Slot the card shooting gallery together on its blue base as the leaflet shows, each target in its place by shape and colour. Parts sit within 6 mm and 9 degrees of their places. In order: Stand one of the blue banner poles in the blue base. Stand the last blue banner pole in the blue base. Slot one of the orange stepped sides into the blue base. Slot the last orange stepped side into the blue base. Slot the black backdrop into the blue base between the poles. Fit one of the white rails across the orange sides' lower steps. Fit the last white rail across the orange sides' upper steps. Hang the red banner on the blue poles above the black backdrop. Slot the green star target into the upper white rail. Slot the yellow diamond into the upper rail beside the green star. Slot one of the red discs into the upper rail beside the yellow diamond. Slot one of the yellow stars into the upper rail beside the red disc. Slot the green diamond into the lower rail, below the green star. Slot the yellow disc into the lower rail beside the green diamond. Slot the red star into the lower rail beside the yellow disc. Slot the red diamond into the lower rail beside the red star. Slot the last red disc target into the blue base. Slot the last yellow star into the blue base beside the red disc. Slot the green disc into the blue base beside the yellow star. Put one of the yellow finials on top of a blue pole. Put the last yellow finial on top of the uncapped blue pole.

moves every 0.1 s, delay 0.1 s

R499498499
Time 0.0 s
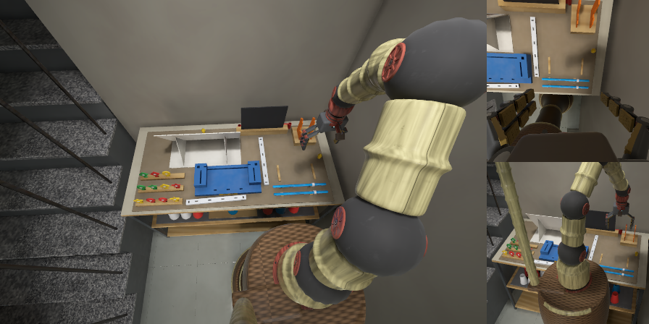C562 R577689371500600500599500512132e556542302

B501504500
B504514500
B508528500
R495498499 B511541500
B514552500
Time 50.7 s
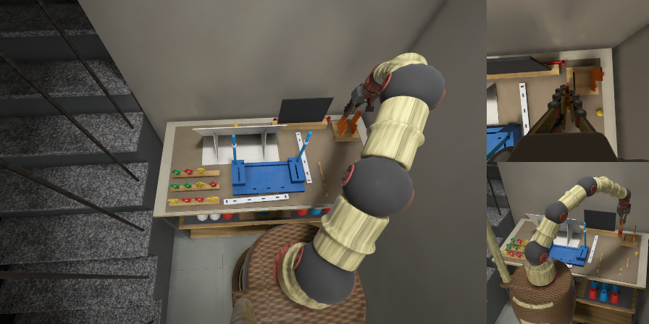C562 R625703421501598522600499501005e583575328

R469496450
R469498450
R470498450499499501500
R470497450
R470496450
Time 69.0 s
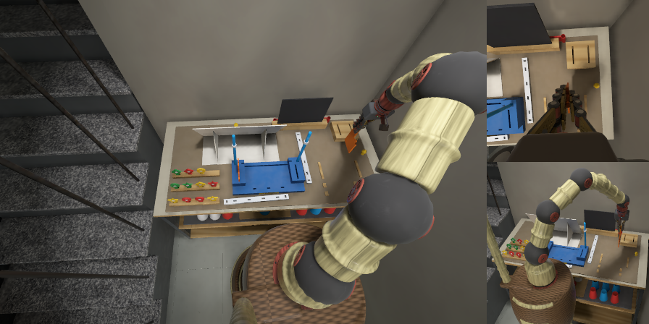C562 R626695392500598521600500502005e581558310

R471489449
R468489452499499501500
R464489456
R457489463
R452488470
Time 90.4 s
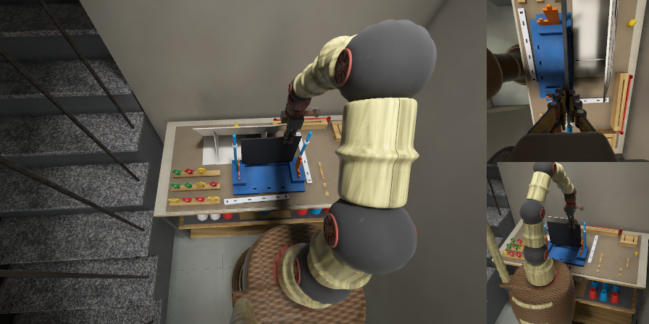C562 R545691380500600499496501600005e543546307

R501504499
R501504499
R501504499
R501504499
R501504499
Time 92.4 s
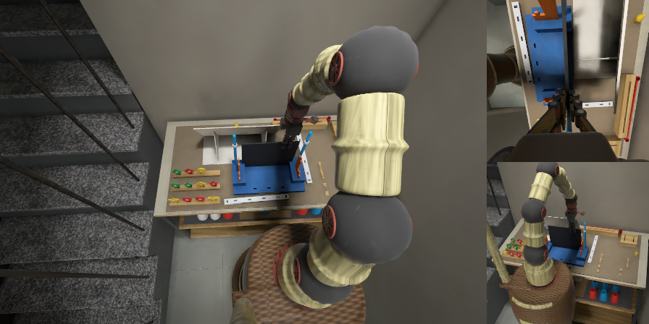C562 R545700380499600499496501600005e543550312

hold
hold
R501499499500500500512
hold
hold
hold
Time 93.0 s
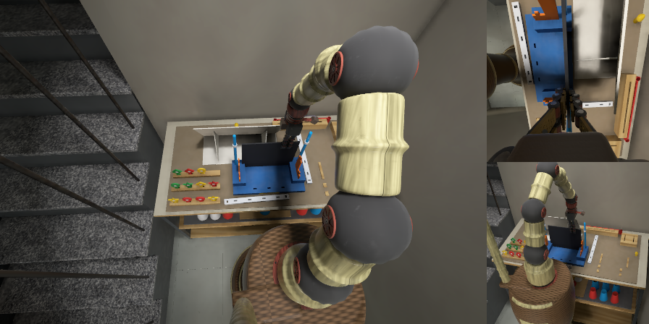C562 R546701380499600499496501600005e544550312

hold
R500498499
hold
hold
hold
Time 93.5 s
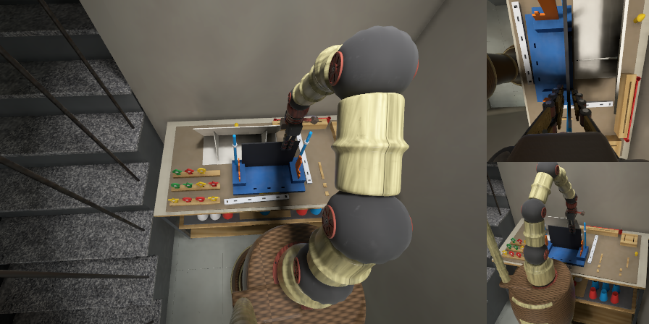C562 R545701380499600499496501600018e544550312

hold
hold
hold
R501492499
R501485498
R501472499
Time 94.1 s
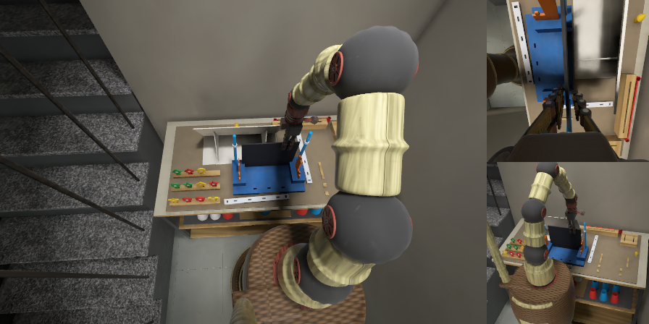C562 R546699380499600499496501600018e544549310

R500463497
R497456496
R493457492
R487468487
R481483481500499500516
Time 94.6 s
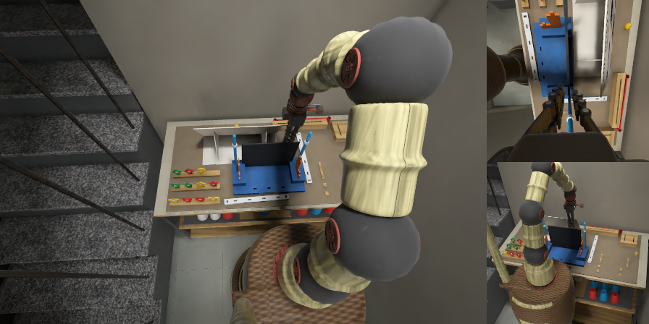C562 R544681378499600500496500600018e542540298

R474501475
R468515469
R464524465
R463528465500499500500
R464528465
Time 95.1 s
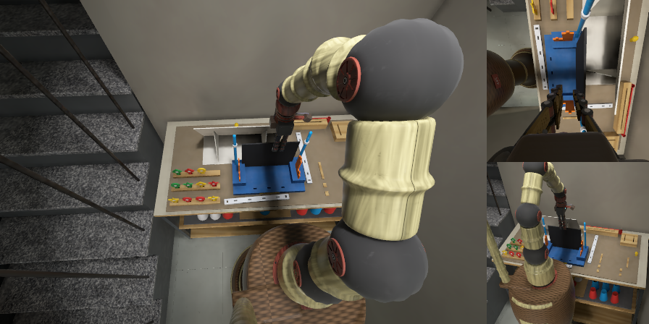C562 R529685365500600500495500600030e536539293

R464529464
R464529464
R464529465500499501500
R465529465
R465530466
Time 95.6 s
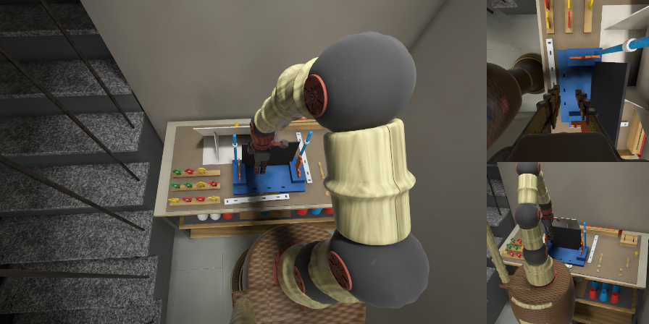C562 R510701348501600500494500600034e526543294

R467534468
R470539471500499501500
R477545477
R483548483
R491545490
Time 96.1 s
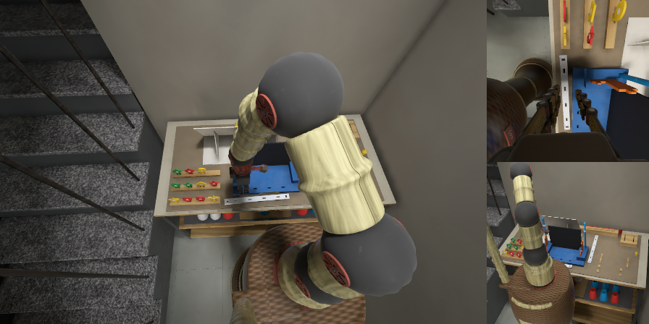C562 R495720334501600500493500600034e511555303

R497537495
R501525498
R501515499
R501507500
hold
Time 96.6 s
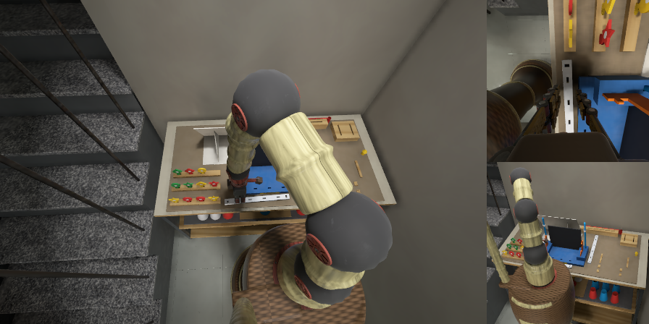C562 R493735332501600500493500600034e506564309

hold
R501498499
hold
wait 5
R502503499
R504507499
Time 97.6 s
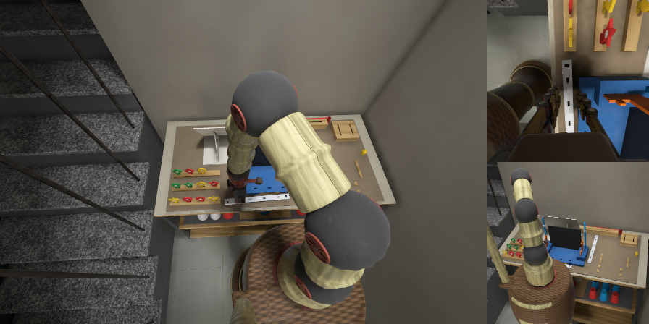C562 R493736332500600500493500600034e506565310

R505514499500501500500
R504517499
R503515498
R502509499
R501503499
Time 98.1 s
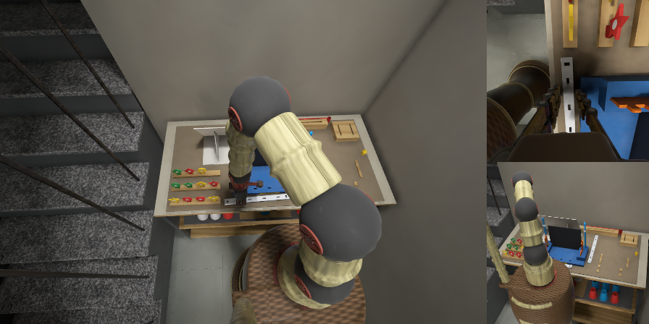C562 R495744332500600500494500600034e505571314

hold
hold
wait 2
R501501500
R501503499
R501505499
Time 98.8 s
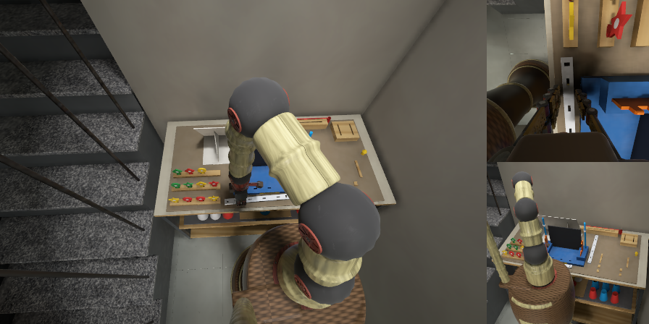C562 R495745332500600500494500600034e504572315

R500505500
R500505500
R500504499
R501503498
R501501499
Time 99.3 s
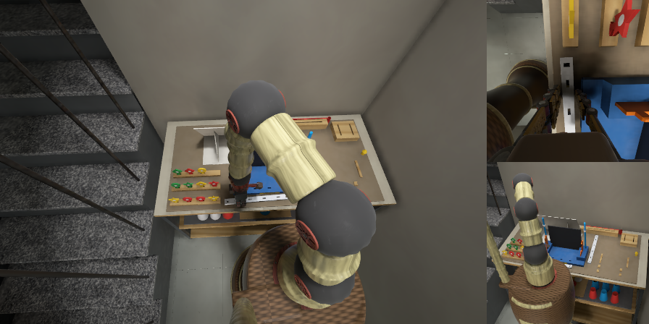C562 R494748332500600500494500600034e504575316

hold
hold
hold
R501498499500500501488
hold
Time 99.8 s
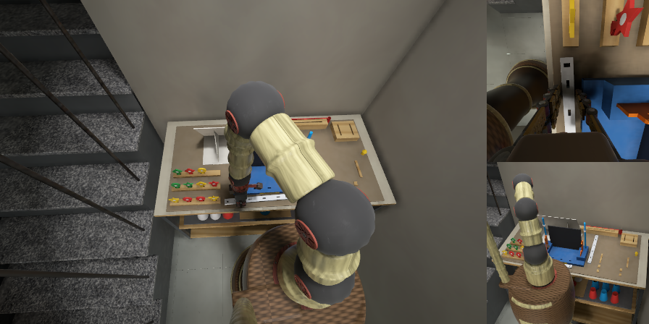C562 R494748332500600500494500600034e504575316

R501498500500500500500
hold
hold
hold
R501499499
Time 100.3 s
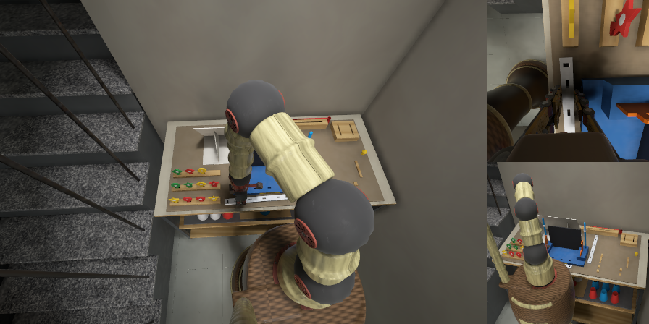C562 R495748332500600500494500600025e504575316

hold
hold
R501493499
R501485499
R502472500
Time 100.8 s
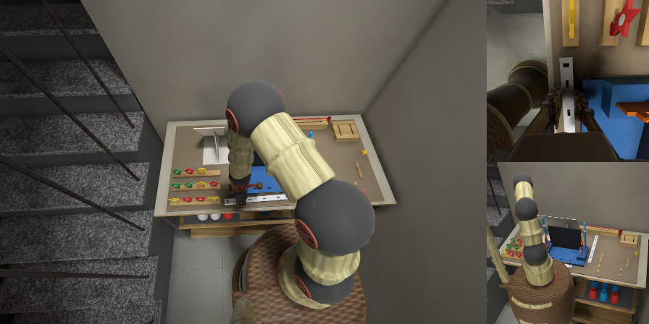C562 R495746332500600500494500600025e504573315

R504462503
R508453510
R512450517499501500500
R517454527
R521460534500501500500
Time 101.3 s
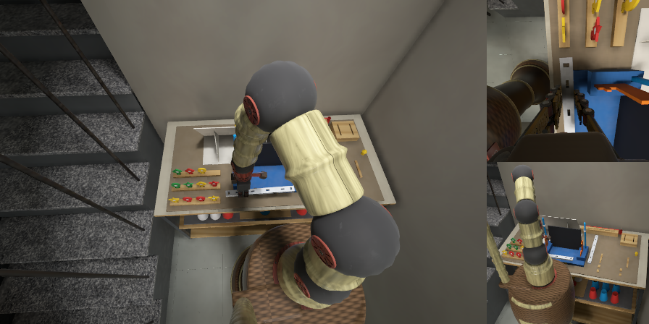C562 R499724339499600500494500600025e515556307

R523468537500502500500
R523473537
R520483531500501499500
R516491525
R511506516
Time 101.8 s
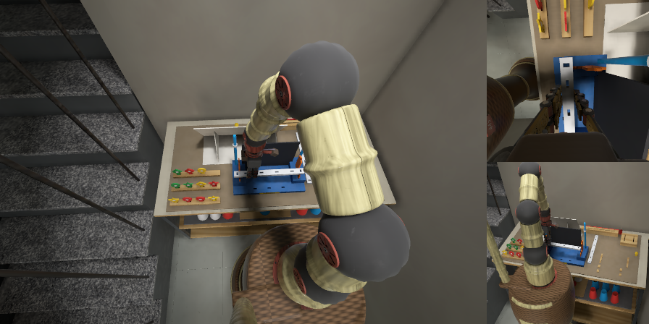C562 R508714355499600500496500600025e524551307

R507515510501501500500
R504517503
R502512500
R501505499
hold
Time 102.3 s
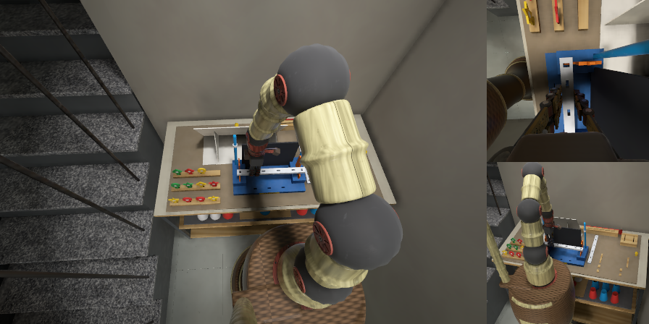C562 R510720357499600500497500600025e524556312

hold
hold
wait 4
R501499499
R500500499
R499502500
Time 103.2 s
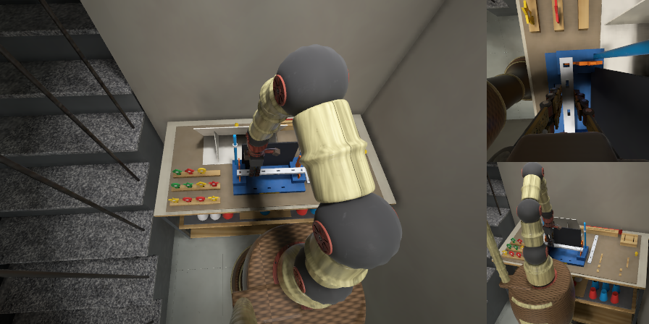C562 R510721357499600500497500600025e523556313

R499503500
R500504500
R501504499500500500500
R502504499
R501504499
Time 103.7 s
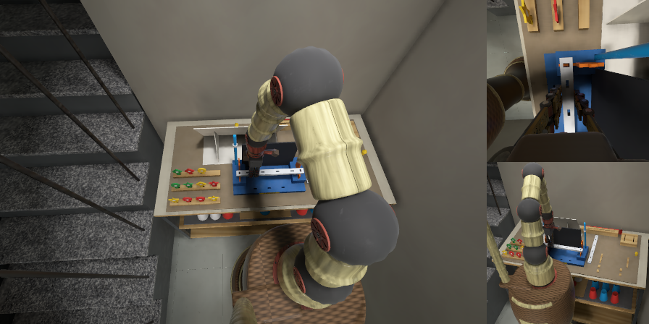C562 R509723357499600500497500600025e523558314

R501505499
R501505499
R501505499
R501504500
R501504499
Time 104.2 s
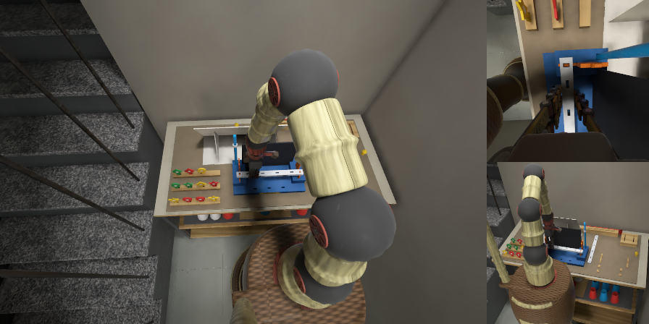C562 R509727357499600500497500600025e522561316

R501503499
R501498499
hold
hold
hold
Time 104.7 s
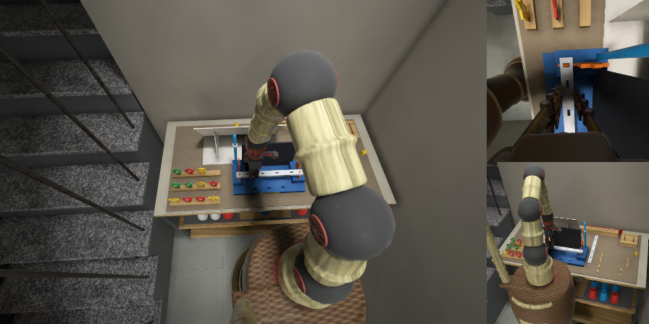C562 R509727357499600500497500600025e522561316

hold
hold
R501499499500500500510
R501499499500500500506
hold
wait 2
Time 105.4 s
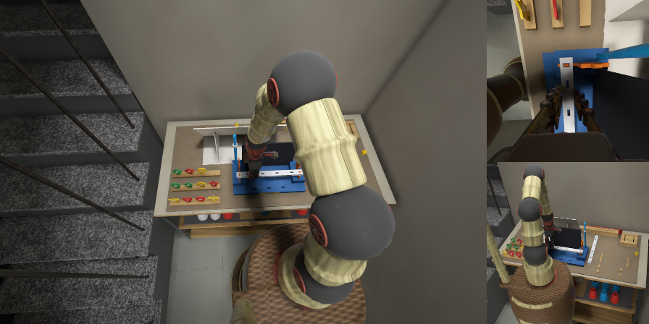C562 R509727357499600500497500600027e522561317

hold
hold
hold
R501492499
R501484499
R501469500
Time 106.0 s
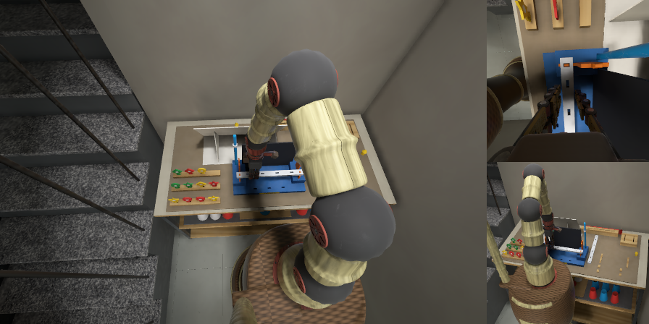C562 R509724357499600500497500600031e522559315

R502457499
R502447499
R503443499500501500500
R508442503499505500500
R515445507499509500510
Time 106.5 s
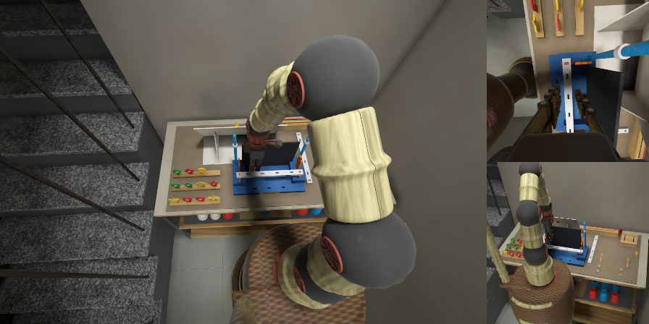C562 R510700358499600501500499600031e528544299

R523453512499514500500
R530462515499518500500
R533472517499520500500
R534480517499521499500
R534484517500521499500
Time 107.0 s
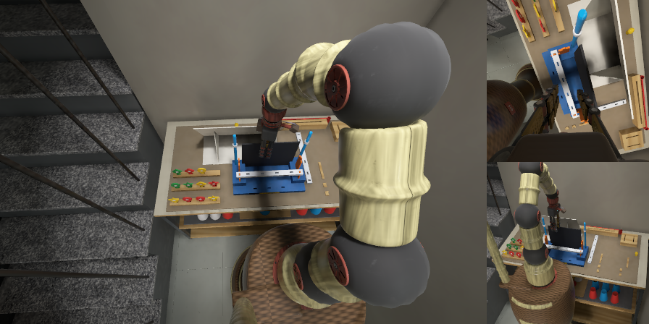C562 R524682366499600500529500596041e535538292

R534486516500521499500
R534485517500521499500
R534485517500521499500
R534486517500521500500
R534486517500521500500
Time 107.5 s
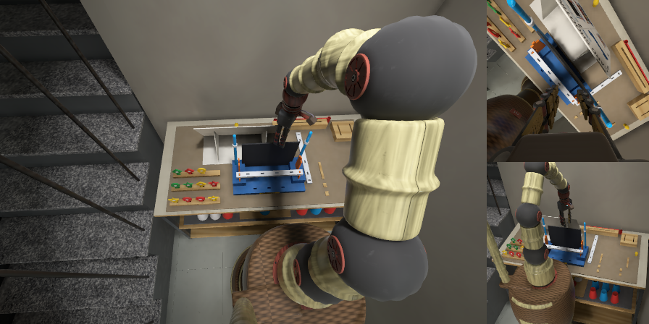C562 R540676374499600500562501579041e541537294

R534486516500520499500
R534486516500520499500
R534485517500521499500
R533485517500521499500
R533486517501521499500
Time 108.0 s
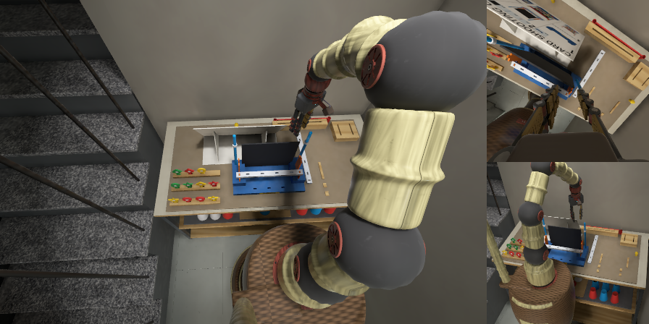C562 R557669383499600500586501551041e547538297

R533487516501520499500
R533488516500520500500
R532492516500520500500
R530503515500520499500
R527513514500517499500
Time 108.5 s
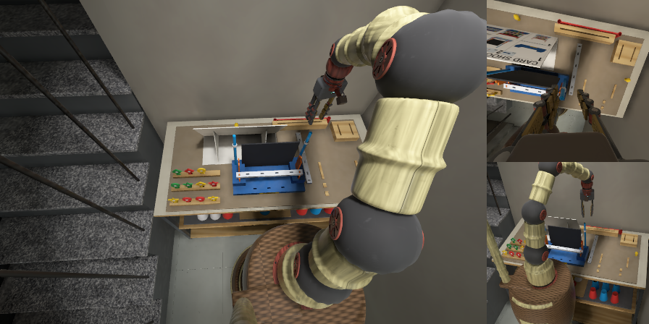C562 R574666391499600500598501518041e553541303

R519527510500512499500
R512539506501508499500
R505550501501504499500
R501555499
R498558498
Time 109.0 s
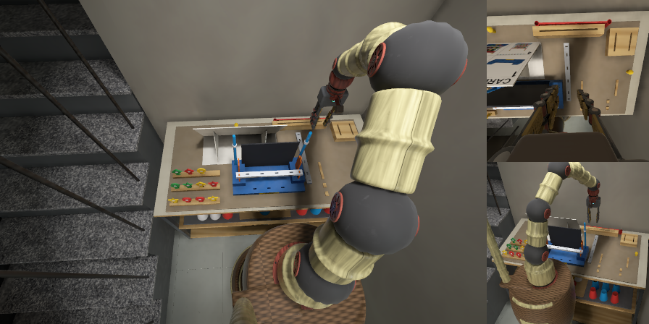C562 R580687394500600499600500505041e558551314

R498559499
R498558499
R499558499
R498557498
R498555498
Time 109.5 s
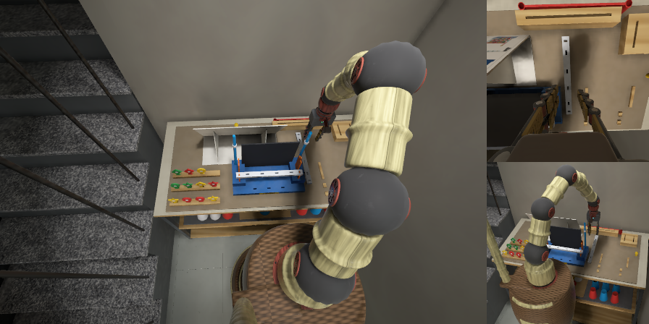C562 R580717394500600499600500505041e562567327

R498548498
R498539499
R498526499
R499515499
R499506498
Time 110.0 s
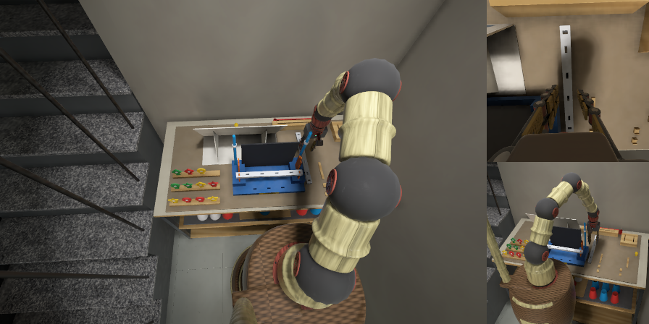C562 R580735394500600500600500505041e564579334

hold
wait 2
R499498499
R498498499
hold
R498498499
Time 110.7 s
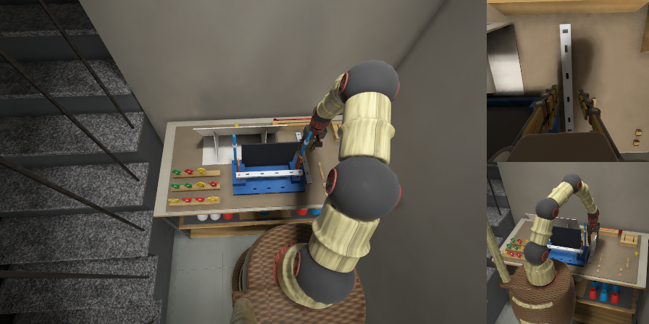C562 R579736394500600500600500505041e563579335

hold
hold
hold
R500502498
R500507497
R500515496500501500500
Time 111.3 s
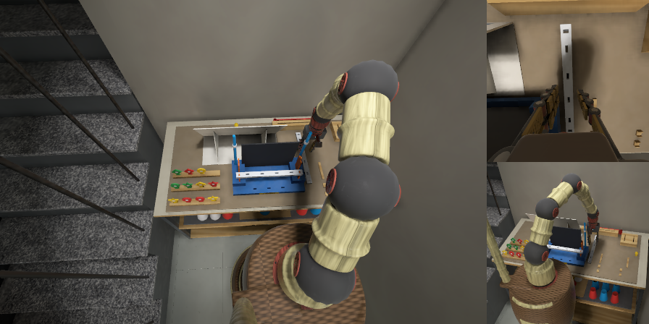C562 R579737394500600500600500505041e564580335

R500520497
R499522497
R499520499501500500481
R499515499
R500509499
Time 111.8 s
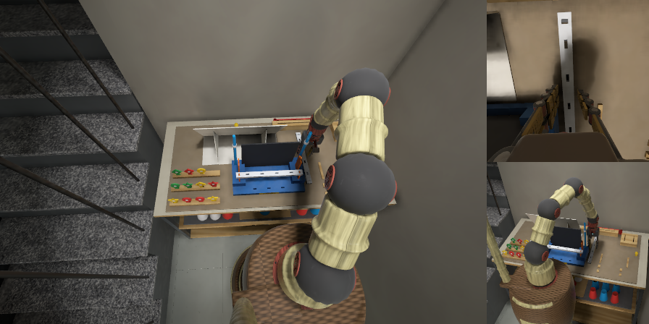C562 R579748393500600500600500504041e565588339

hold
R499499499500500500500
R499498499
hold
hold
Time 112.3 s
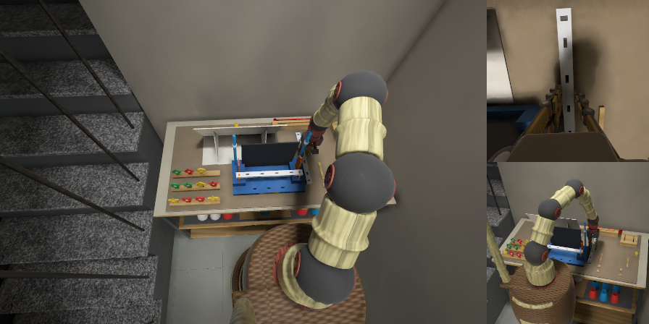C562 R579749393500600500600500504026e565589339

hold
R500498499500500500496
hold
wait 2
R499493499
R499485499
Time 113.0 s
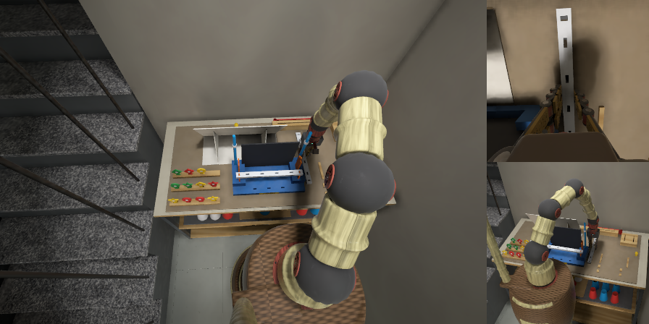C562 R579748393500600500600500504025e565589339

R499471499
R499459498
R499448499
R499443499
R499441499
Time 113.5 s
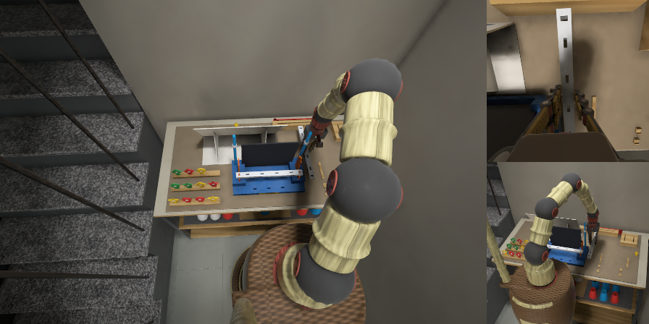C562 R579728393500600501600500504025e563574331

R499442498
R500441499
R500441499
R500441498
R499441497
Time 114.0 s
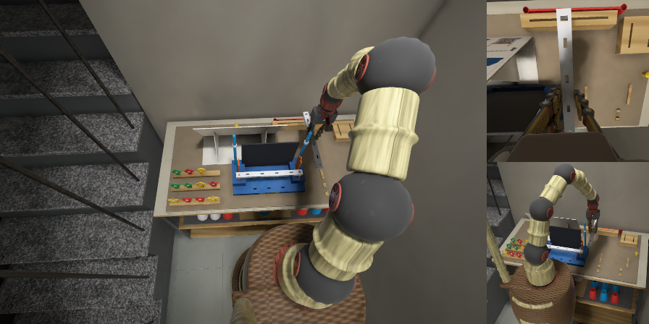C562 R580700393500600501600500504025e560556319

R500443493499502500500
R501448487499505500500
R504459477499509500500
R506469467499513500500
R507482457499516500500
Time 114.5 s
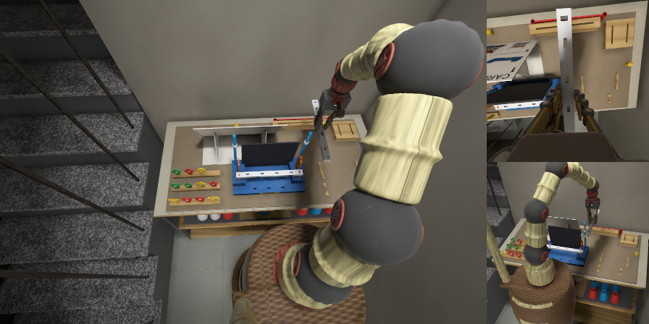C562 R581677385500600500600500493025e557543303

R508491451500519500500
R507498450499520500500
R505500453499520500500
R501501459499519500500
R497502464499519500500
